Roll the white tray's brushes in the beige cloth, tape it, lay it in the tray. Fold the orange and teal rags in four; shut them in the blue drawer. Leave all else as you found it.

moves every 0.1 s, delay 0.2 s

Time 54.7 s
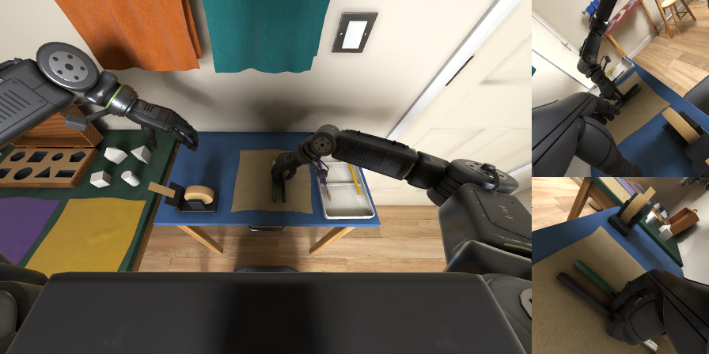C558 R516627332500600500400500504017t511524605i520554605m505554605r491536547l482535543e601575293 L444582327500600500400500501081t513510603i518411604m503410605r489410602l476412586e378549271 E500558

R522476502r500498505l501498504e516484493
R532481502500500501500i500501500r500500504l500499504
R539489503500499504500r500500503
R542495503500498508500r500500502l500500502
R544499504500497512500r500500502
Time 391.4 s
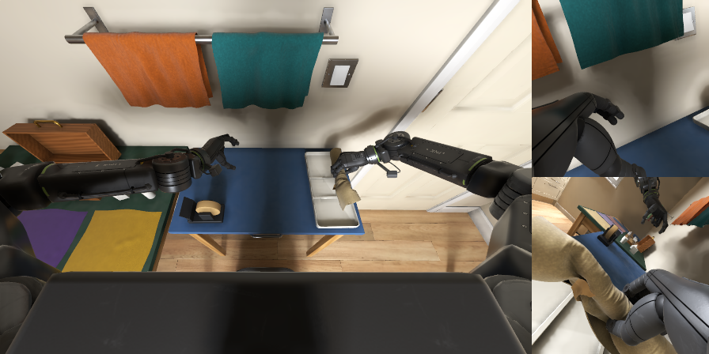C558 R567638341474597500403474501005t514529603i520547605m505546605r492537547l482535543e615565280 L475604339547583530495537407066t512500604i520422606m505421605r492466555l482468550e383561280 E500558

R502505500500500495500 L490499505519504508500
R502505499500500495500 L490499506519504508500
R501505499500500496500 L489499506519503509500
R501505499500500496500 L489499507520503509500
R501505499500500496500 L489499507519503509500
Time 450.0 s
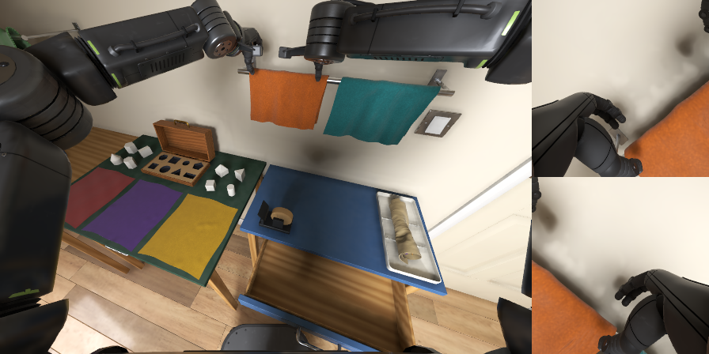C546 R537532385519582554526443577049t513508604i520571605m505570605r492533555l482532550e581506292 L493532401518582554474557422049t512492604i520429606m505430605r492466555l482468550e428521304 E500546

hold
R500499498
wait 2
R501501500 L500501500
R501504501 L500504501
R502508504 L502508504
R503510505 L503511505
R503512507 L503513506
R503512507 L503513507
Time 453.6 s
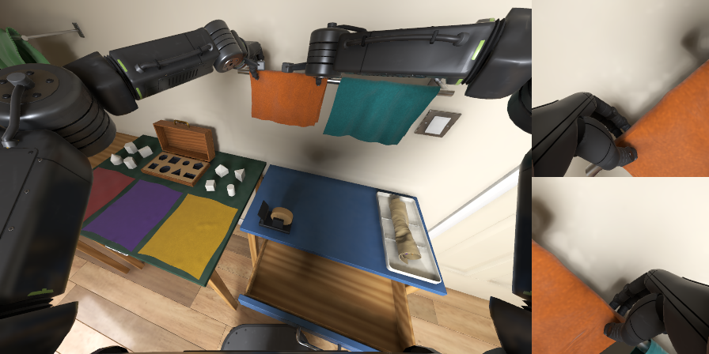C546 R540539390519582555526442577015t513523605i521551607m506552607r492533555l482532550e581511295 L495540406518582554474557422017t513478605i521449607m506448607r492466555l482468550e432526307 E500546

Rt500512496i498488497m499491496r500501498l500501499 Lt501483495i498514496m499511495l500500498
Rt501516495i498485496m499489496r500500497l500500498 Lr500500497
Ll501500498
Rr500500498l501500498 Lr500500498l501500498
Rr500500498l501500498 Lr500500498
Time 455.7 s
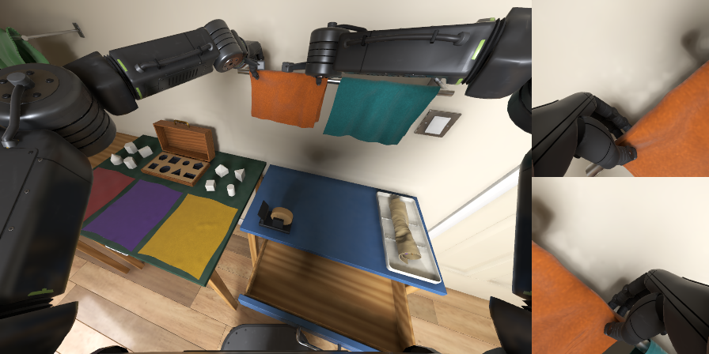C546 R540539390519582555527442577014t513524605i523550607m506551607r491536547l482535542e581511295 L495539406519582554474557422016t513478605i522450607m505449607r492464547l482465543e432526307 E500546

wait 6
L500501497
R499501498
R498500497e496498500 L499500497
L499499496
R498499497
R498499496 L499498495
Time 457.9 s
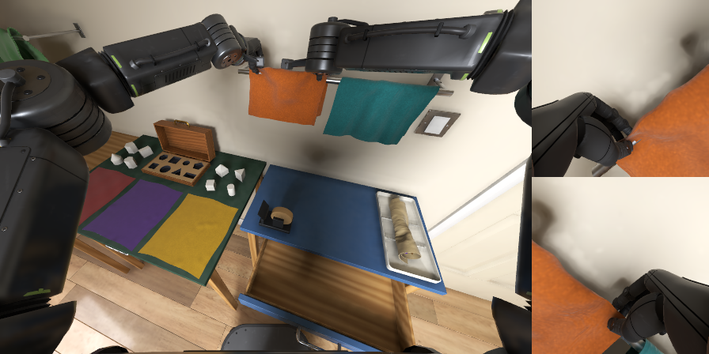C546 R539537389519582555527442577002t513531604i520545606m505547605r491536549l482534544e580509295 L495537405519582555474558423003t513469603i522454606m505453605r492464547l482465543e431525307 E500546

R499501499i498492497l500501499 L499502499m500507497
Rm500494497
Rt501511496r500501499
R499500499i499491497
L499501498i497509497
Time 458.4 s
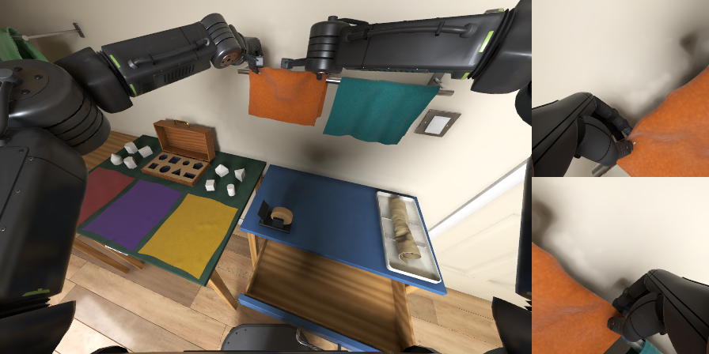C546 R539537389519582555527442577001t513531604i520545606m506546605r491536547l482535543e580509294 L494537405519582555474558423003t513469603i522454606m506453605r492464547l482465543e430524306 E500546

hold
R499500498m499493497
Ri497492497 Lt501491497
L499501498
Rl500500499
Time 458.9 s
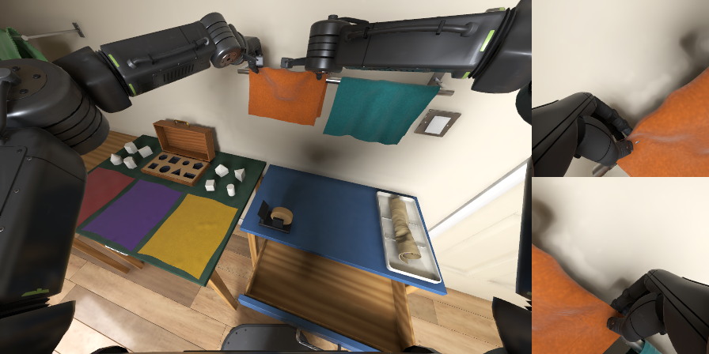C546 R539537389519582555527442577001t513531604i521543606m505546605r491536547l482535543e580509294 L494537404519582555474558423003t513469603i521454606m506453605r492464547l482465543e430524306 E500546

R499500498
L499501498
hold
hold
hold
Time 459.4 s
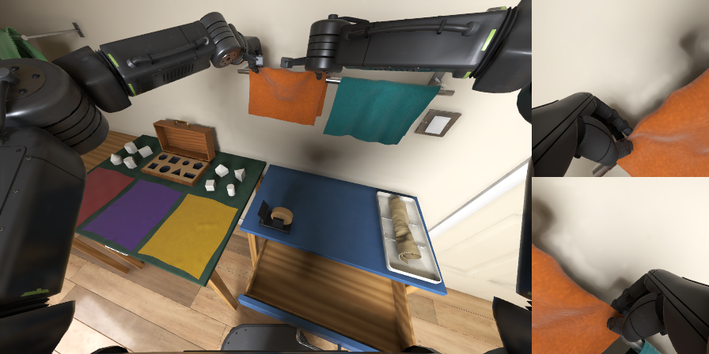C546 R539537388519582554527442577001t513531604i521543606m505545605r491536547l481535542e580509294 L494537404519582554474558423003t513469603i521454606m506453605r492464547l482465543e430524306 E500546

hold
hold
hold
hold
hold
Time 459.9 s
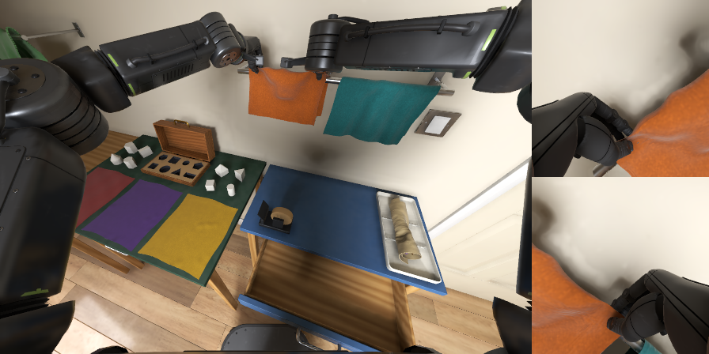C546 R539537388519582554527442577001t513531604i521543606m505545605r491536547l481535542e580509294 L494537404519582554474558423003t513469603i521454606m506453605r492464547l482465543e430524306 E500546

Rt501518493i496489495m499491495l500500501 Lt502485494i496512495m499510496
Rt503525489i495486493m499487493 Lt503478490i495516493m498513494
Rt503525488i495485493 Lt503478490m498513493
Lm499513493
Rl501500500
Rt502525488 Lt503480490i494510495
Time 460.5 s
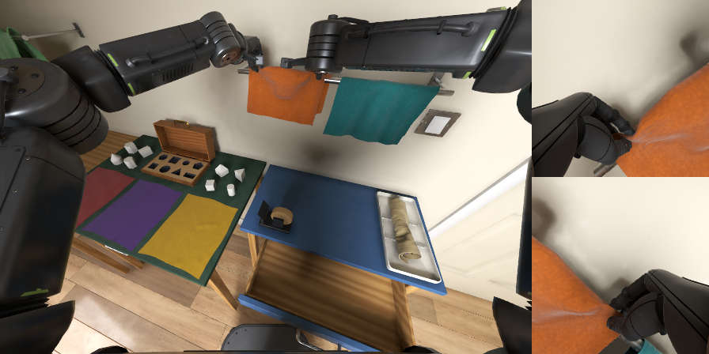C546 R539537389519582554527442577000t514531604i523543606m503544605r491536547l481535543e580509294 L494537404519582554474558423000t512466603i523459605m502457604r492464547l482465543e430524306 E500546

hold
Li494511495
R500500500
hold
Lm503510495
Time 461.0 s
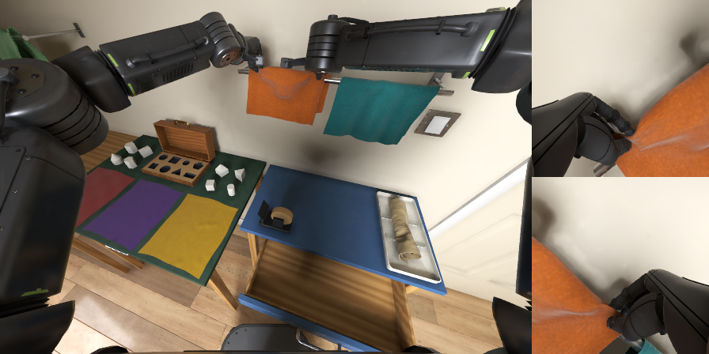C546 R539537389519582554527442577000t514531604i523543606m503544605r491536547l482535543e580509294 L494537404519582554474557422000t512466603i523459605m501457604r492464547l482465543e430524306 E500546

R501500500t502526488m501487493 Lt503479490
hold
hold
hold
Ri493485493
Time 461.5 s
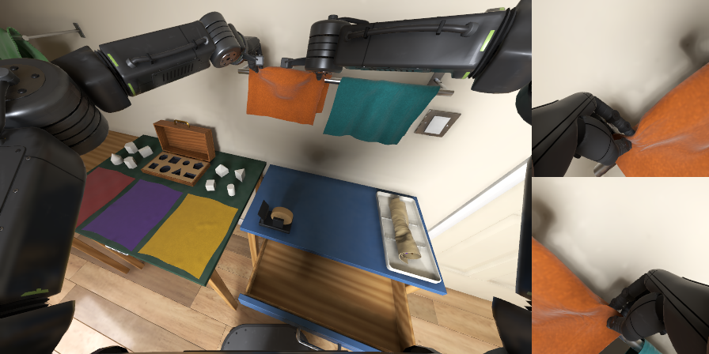C546 R539537389519582554527442577000t514531604i523543606m503543605r491536547l482535543e580509294 L494537404519582554474557423000t512466603i523459605m501458604r492464547l482465543e430524306 E500546

L500501500
R500499499i493484493 L500500499
R499497498 L500498498501500500500e500497499
R499494496501500500500 L499495497
R498491495 L498492495502500500500
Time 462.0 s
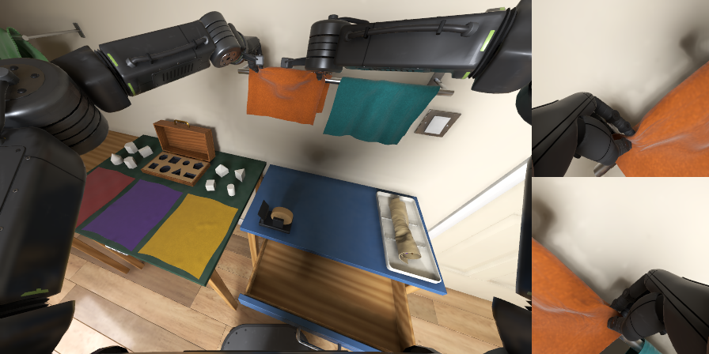C546 R539536389519582554527443577000t513531604i521542606m503543605r491536547l482535543e580509294 L494536404519582555474558423000t512466603i523459605m501458604r492464547l482465543e430524306 E500546

R498489493502500499500 L498489493502500499500i494511495
R498488492502500499500 L498488492
R498487492503500499500 L498488492502500499500i494512495
R498488493 L498489493i495513494
R498490494 L498490494502500500500
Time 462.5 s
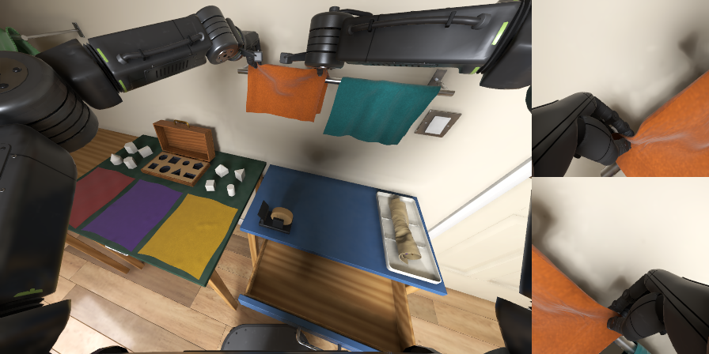C546 R538533386519580556526440576000t513531604i521542606m503543605r491536547l482535543e581507292 L494533402519580556474560424000t511466603i520458605m501458604r492464547l482465543e428522304 E500546

R499492495501500499500 L498491494t505478490m503510495
R499493496 L499493495
L499495496501500499500
R499496497501500500500 Li495514493
R500498498
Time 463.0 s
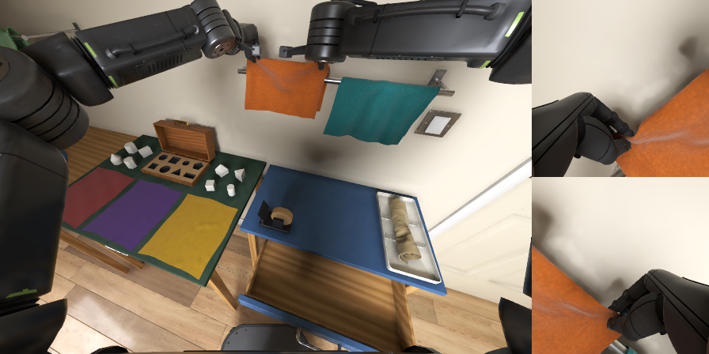C546 R538529385520579558526439575000t513531604i521542606m503543605r491536547l482535543e581506291 L493529400520579558474561425000t511466603i520458606m501458604r492464547l482465543e426521303 E500546

L500499498
Li494513494
Lm503510494
Lt504477489m502511494
hold
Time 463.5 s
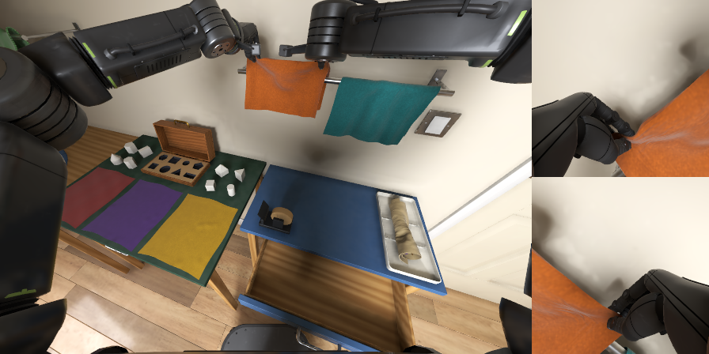C546 R538529385520579558526438575000t513531604i521542606m503543605r491536547l482535543e581506291 L493529400520579558475562425000t512466603i522459605m502458604r492464547l482465543e426521303 E500546

R499499498 Li493513494m501512493
Li493514493m498514492
hold
R500499498
Lt503476489
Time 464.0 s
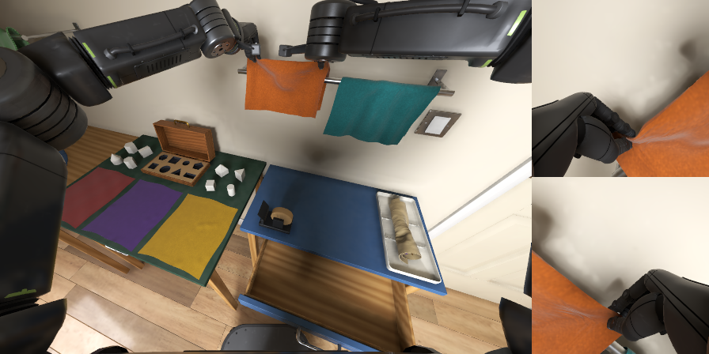C546 R538529385520579558526438575000t513531604i521542606m503543605r491536547l482535543e581506291 L493529400520579558475562425000t512466603i522459605m505458605r492464547l482465543e426521303 E500546

R500499498 Li494515493
hold
hold
hold
hold
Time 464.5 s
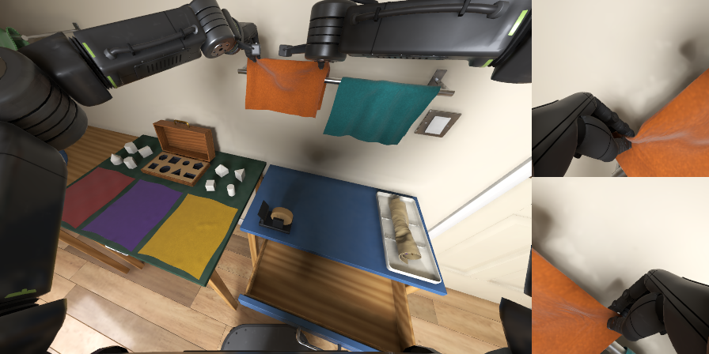C546 R538529385520579558526438575000t513531604i521542606m503543605r491536547l482535543e581506291 L493529400520579558475562425000t512465604i521458606m505457606r492464547l482465543e426521303 E500546

hold
hold
hold
hold
hold
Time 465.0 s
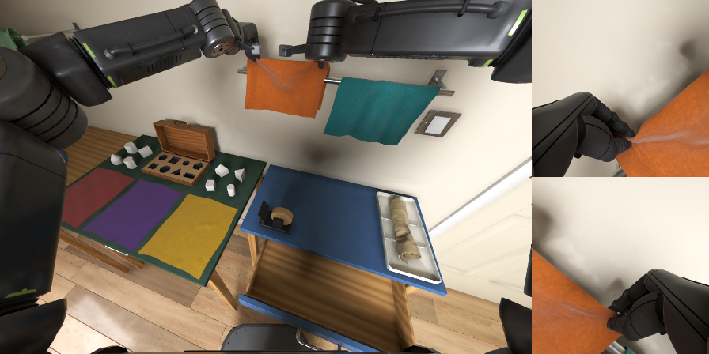C546 R538529385520579558526438575000t513531604i521542606m503543605r491536547l482535543e581506291 L493529400520579558475562425000t512465604i521458606m505457606r492464547l482465543e426521303 E500546

hold
hold
hold
hold
R500496497501500500500 L500496498501500500500
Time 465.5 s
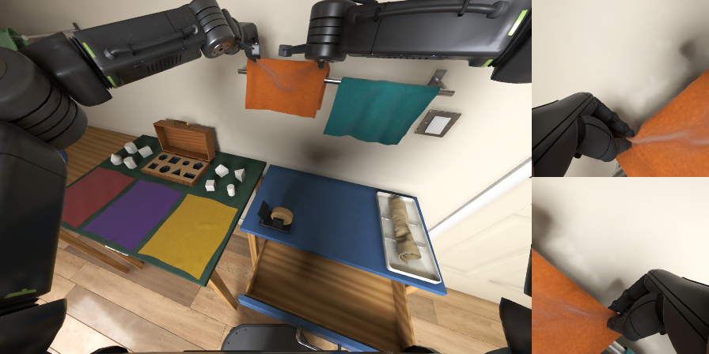C546 R538529385520579558526438575000t513531604i521542606m503543605r491536547l482535543e581506291 L493529400520579558475562425000t512465604i521458606m505457606r492464547l482465543e426521303 E500546

R499493496 L499493496
R499488495502500499500e497495497 L499488494503500499500
R498485494503500499500e497493496 L498485492503500499500
R498483493504499499500 L497483491504499499500
R498482492504499499500 L496482490504499499500
R498482491504498498500 L496483489504498499500
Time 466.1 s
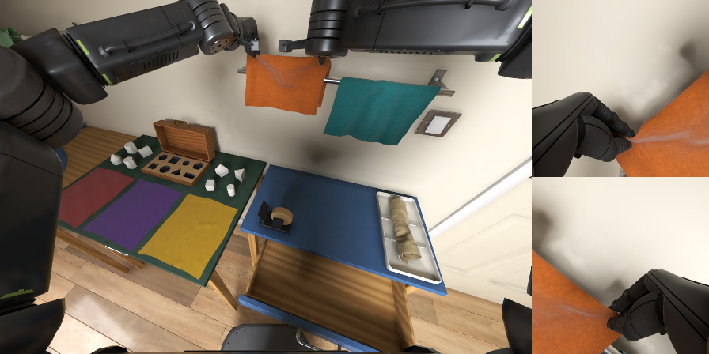C546 R537525383521577560525436573000t513531604i521542606m503543605r491536547l482535543e581504289 L493525399521577561475564427000t512465604i521458606m505457606r492464547l482465543e424519302 E500546

R498482491505498498500 L497482488504498499500
R497482490505498498500 L497483487505498498500e494493494
R497483490505498499500 L496483486505498498500
R497484490505497499500 L496484485505498499500
R497484490505497499500 L496484485504497499500
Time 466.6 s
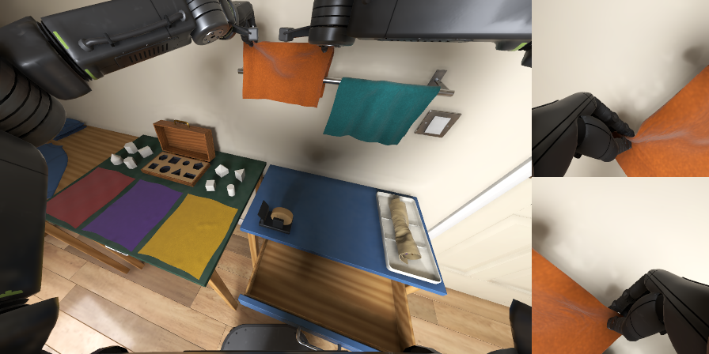C546 R536517380521572566521431569000t513531604i521542606m503543605r491536547l482535543e582501287 L491517394520572567479570431000t512465604i521458606m505457606r492464547l482465543e421516300 E500546

R497485490504497499500 L495485485504496499500
R497486489504496499500e503495493 L496485484504496499500
R497487489504496499500 L495487483504496499500
R497488488504495499500 L495489481504496499500
R497491488504495499500 L495492480504495499500
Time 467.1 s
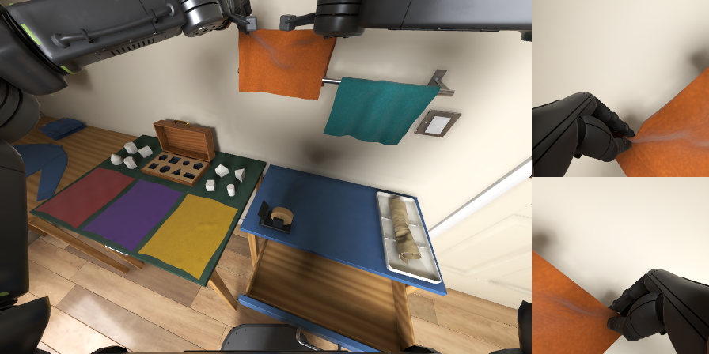C546 R535511377518568571517426565000t513531604i521542606m503543605r491536547l482535543e585499283 L489511389518568571483574435000t512465604i521458606m505457606r492464547l482465543e418514297 E500546

R497494488503495499500 L495494479503495499500
R497497489503494499500 L495497479503494499500
R496499489502494500500 L495498479502494500500
R496500489502493500500 L495499479502493500500e496494494
R496500489502493500500 L495499479501493500500
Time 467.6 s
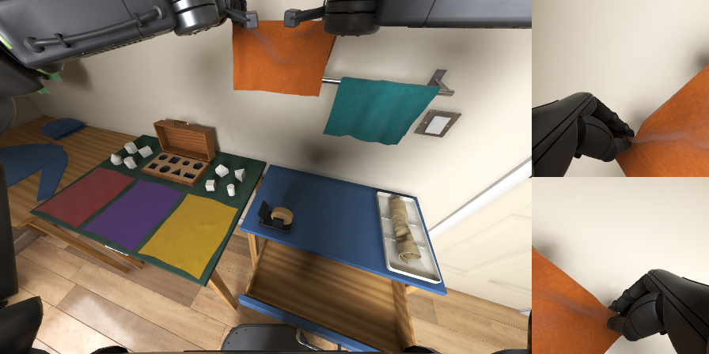C546 R533508372513563576510423563000t513531604i521542606m503543605r491536547l482535543e589500281 L487508380513563576490578438000t512465604i521458606m505457606r492464547l482465543e414514294 E500546

R497499489502493500500 L495500478501493500500
R497499490501493500500 L496500479501493500500
R497499491501494500500 L496500481501493500500
R497500493500494500500 L497499484501494500500
R498500495500496500500 L497499488500496500500
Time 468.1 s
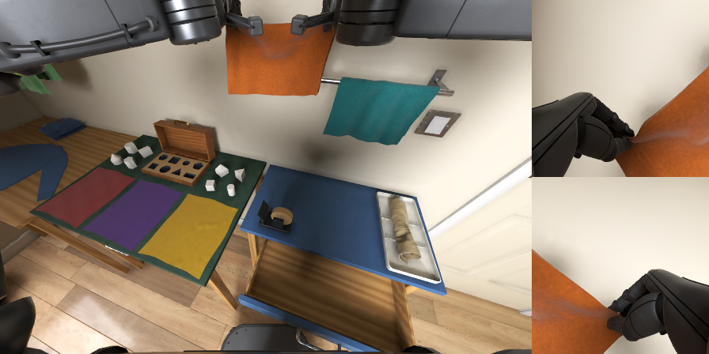C546 R531508369506562578505421562000t513531604i521542606m503543605r491536547l482535543e593501279 L484508372506562578496579438000t512465604i521458606m505457606r492464547l482465543e412511292 E500546

R499500496500497500500 L498499491500497500500
R499499497
R499499498
hold
hold
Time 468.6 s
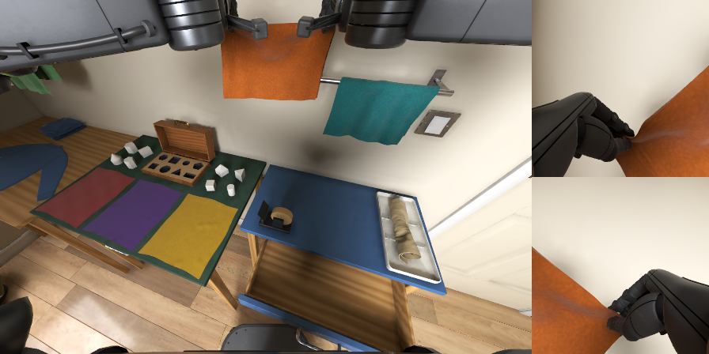C546 R530508367502562579501421562000t513531604i521542606m503543605r491536547l482535543e595502278 L483508368502561579499579439000t512465604i521458606m505458606r492464547l482465543e412510291 E500546

hold
hold
hold
hold
hold
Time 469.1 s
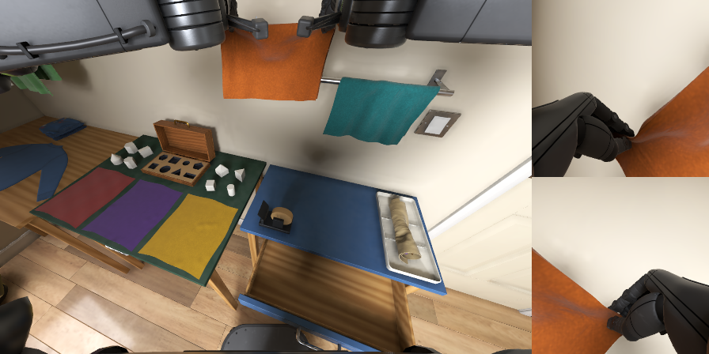C546 R530508367502562579501421562000t513531604i521542606m503543605r491536547l482535543e595502278 L483508368502561579499579439000t512465604i521458606m505458606r492464547l482465543e412510291 E500546

hold
hold
hold
hold
hold
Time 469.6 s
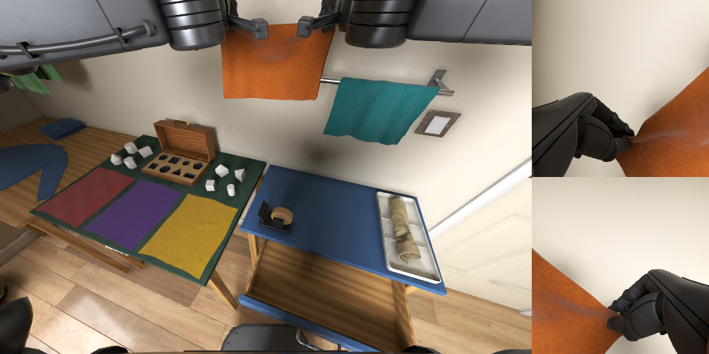C546 R530508367502562579501421562000t513531604i521542606m503543605r491536547l482535543e595502278 L483508368502561579499579439000t512465604i521458606m505458606r492464547l482465543e412510291 E500546

hold
hold
hold
hold
hold
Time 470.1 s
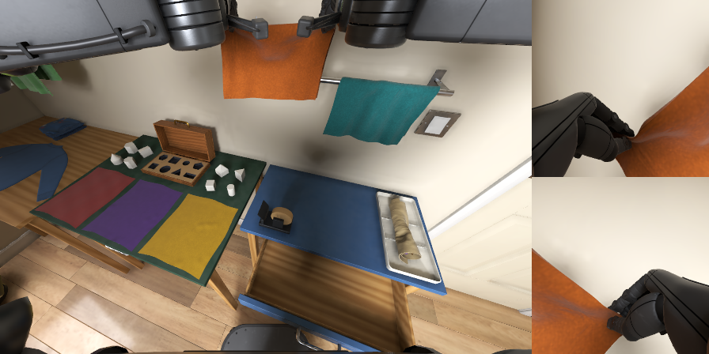C546 R530508367502562579501421562000t513531604i521542606m503543605r491536547l482535543e595502278 L483508368502561579499579439000t512465604i521458606m505458606r492464547l482465543e412510291 E500546

hold
hold
hold
B500499499
B499495490
B498487475
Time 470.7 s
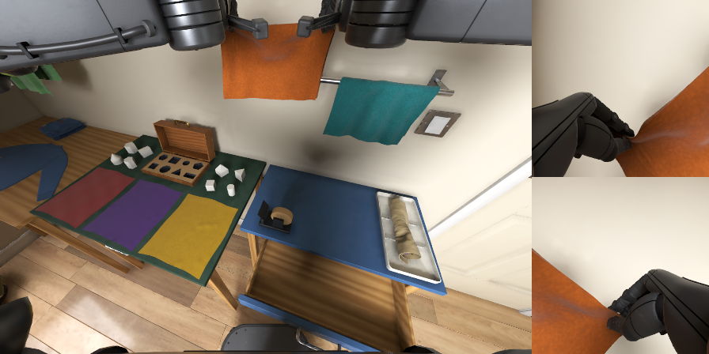C546 R530508367502562579501421562000t513531604i521542606m503543605r491536547l482535543e595502278 L483508368502561579499579439000t512465604i521458606m505458606r492464547l482465543e412510291 E500546

B497477457
L508499497500500501500 B496470443
B494466435
B494465433
B495467438
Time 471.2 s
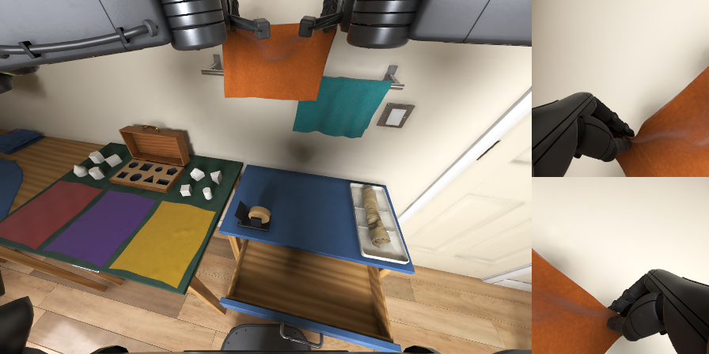C546 R531508367502562579502421562000t513531604i521542606m503543605r491536547l482535543e591502280 L484508368501562579499579438000t512465604i521458606m505457606r492464547l482465543e408510289 E500546

B496473448
B497481463
B498490481
L494500500
hold
